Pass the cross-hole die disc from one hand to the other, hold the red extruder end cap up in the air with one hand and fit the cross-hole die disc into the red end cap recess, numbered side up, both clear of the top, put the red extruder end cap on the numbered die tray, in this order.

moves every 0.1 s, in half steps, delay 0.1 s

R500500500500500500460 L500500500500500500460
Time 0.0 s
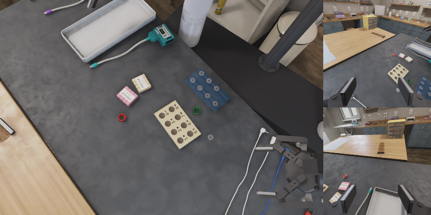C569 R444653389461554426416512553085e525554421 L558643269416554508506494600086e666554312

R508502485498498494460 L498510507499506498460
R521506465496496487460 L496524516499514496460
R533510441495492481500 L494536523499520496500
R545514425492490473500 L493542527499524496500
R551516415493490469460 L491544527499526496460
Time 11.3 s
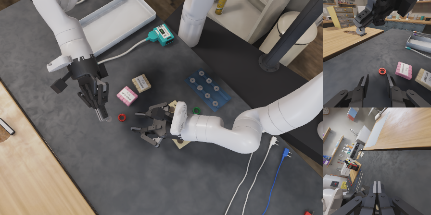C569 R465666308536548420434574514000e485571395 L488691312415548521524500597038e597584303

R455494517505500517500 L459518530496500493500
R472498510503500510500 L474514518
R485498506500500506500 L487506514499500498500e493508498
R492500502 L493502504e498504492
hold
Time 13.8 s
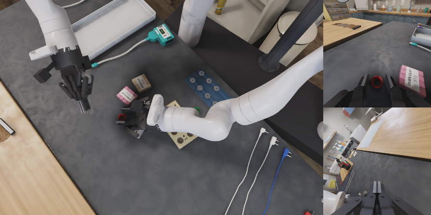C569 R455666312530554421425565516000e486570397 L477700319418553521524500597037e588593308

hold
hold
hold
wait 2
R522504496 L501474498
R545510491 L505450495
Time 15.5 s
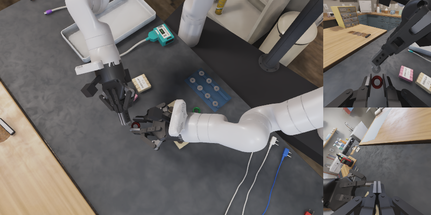C569 R482672306530554421425564516000e496565396 L490678305417553518521500598025e607577297

hold
hold
hold
hold
L501504502501500498500
R502502499 L501504504500500494500e505502482
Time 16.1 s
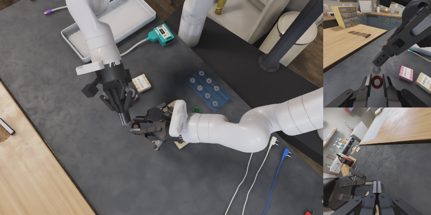C569 R482672306530554421425565516000e496565396 L490678305417553518521500598025e608576297

L501502502498500492500e508500477
R504502501 L498498499498500494500e508500477
R504504501 L501510502500500492500e506508463
L505522509499502488500e507520436
R502502499 L505516509499502490500e509526421
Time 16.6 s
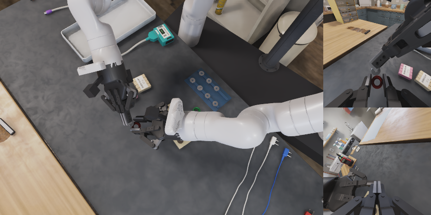C569 R483672306530554421425564516000e496565395 L490680305422560518521499598025e609577290

R502502499 L498490499499500496500e516528417
R504504499 L493480490497498497500e518536410
R504504499 L493490491496498495500e509548414
R504504501 L497492497498500492500e501552425
R504504501 L500496500499500490500e497546445
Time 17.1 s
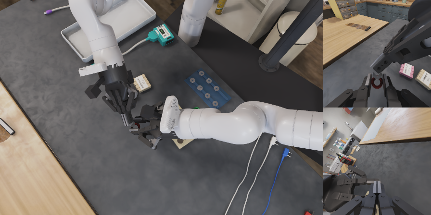C569 R484673306530554421425565516000e496565395 L490679304425565515521501598025e612586268

R504504501 L498496501499500488500e492532471
R504504499 L499502504499502488500
R504506499
R504506499
R504504501 L501500502
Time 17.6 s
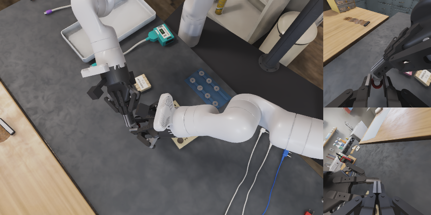C569 R485675306530554421425565516000e496565395 L489678304431571515521500598025e611594260

R504504501
hold
R500502500500500500514
hold
hold
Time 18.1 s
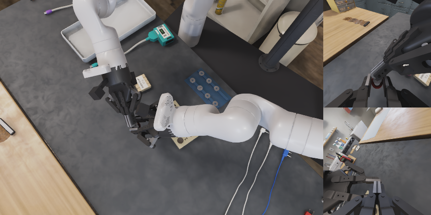C569 R486675306530554421425564516000e495566394 L490678305431571515521500598025e611594260

hold
hold
hold
R498500499
R494506500
R490512501
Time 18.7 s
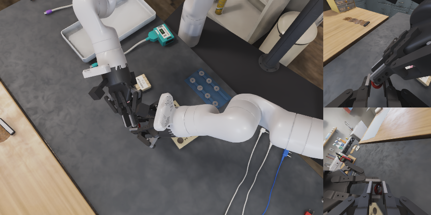C569 R486675306530554421425564516020e495566394 L490678305431571515521500598025e611594260

R490512501
R492508500
R494510502
R494510502
R498506501
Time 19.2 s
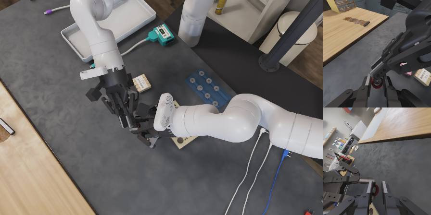C569 R483678307530554421425564516020e492568393 L490678305431571515521500598025e611594260

R498498501
R492486502
R482474503
R479478506
R481486505
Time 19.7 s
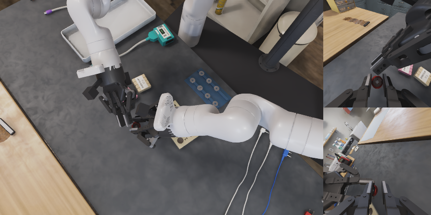C569 R481676307530554421425564516020e493567394 L490678305431571515521500598025e611594260

R487492504
R492494500
hold
hold
R500500500
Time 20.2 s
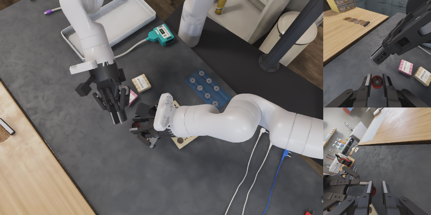C569 R478674308530554421425564516020e493567395 L490678305431571515521500598025e611594260

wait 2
R500498500 L502502501
R493490506 L520508505500502500500
R485480515 L541514511500506500500
R478472519 L559518517500508500500
R474468520 L573524521500512500500
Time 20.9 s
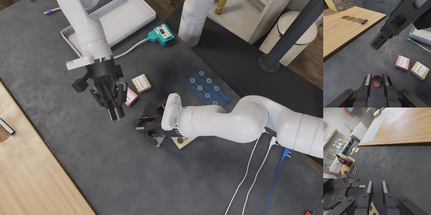C569 R476671310530554421425564516020e494566396 L496680306431571517524500597025e613592260

R472464525 L579528523500514500500
R472464525 L577528524501512498500
R478472519 L555520520501508498500
R486484510 L532514510500506500500
R491490507500500500500 L523512508
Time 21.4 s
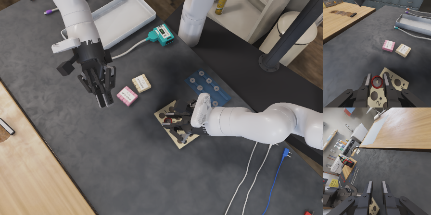C569 R469662316530554421425564516020e496564401 L514686312433571524533500594025e623584262

R490488507 L522510504500504500500
R490488509 L521506509e505484519
R492488509 L523514506499504498500e501486518
R491486511 L519520509e500528463
R488482510 L516532504e495566418
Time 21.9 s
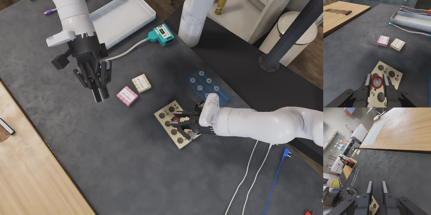C569 R466658318530554421425564516020e497563402 L520690314435572526538500593025e624580266

R486482510 L508528500501500502500e496576412
R487482512 L505528503e492564436
R487484512 L498520499
R491490507 L501518502
L500514500
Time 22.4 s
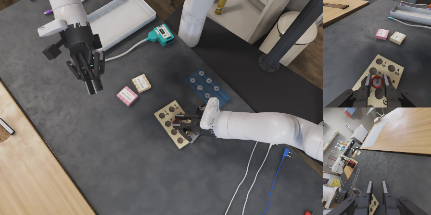C569 R463654321529554421425564516020e498562404 L522697314435571527538500593025e622594251

R500500500
R500500500
hold
hold
L500500500500500500517
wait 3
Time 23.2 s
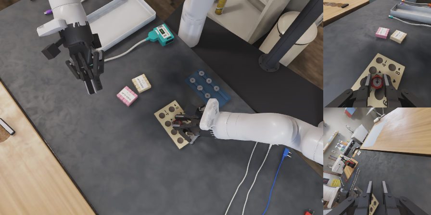C569 R463654321530554421425564516020e498562404 L522698314435571526538500593025e621597249

hold
hold
hold
hold
L504488499
L510470497
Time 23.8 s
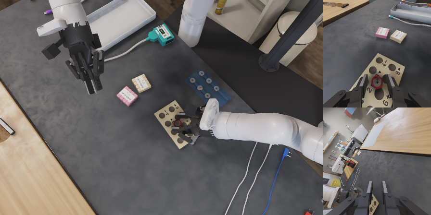C569 R463654321530554421425564516020e498562404 L522698314435571526538500593042e621597249

L513468496499500498500
L513480496499502496500
L506484498e508440566
L499484498498498499500e507478523
L501488498497498497500e510532454
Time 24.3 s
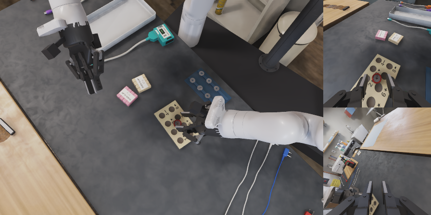C569 R463654321530554421425564516020e498562404 L525692313436572527538500592042e626582261

L509488495499500496500e515560421
L511482495499500496500e517544441
L508484498499500496500e511520472
L506488498499500496500
L507488496499500496500
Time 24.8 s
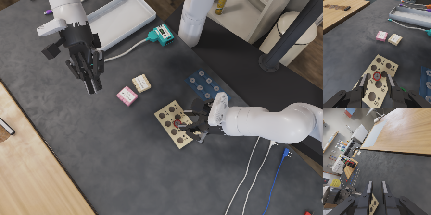C569 R463654321530554421425564516020e498562404 L526687312438575525538501593042e630591249

L506486498499500496500e506510486
L511478495498500494500
L521464492497500488500
L524452491494500487500
L524458491494500487500
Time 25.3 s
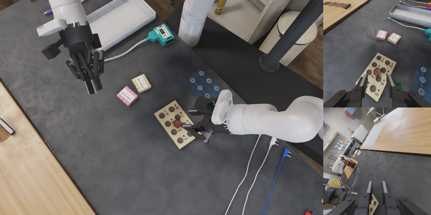C569 R463654321530554421425564516020e498562404 L530681311443579523537500593042e634591247

L519466493497500488500
L509480495498500492500
hold
hold
L500502500
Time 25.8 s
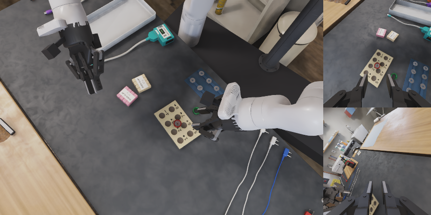C569 R463654321530554421425564516020e498562404 L534673309449584520537500593042e636589247

hold
hold
hold
hold
hold
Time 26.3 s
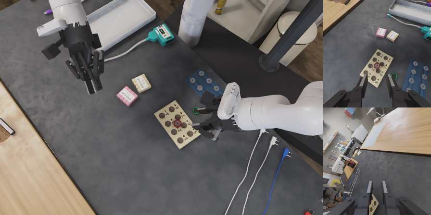C569 R463654321530554421425564516020e498562404 L534674309449584520537500593042e636589247

hold
hold
hold
hold
hold
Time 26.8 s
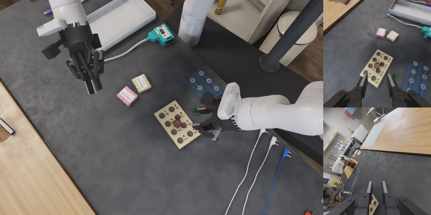C569 R463654321530554421425564516020e498562404 L534674309449584520537500593042e636589247

done
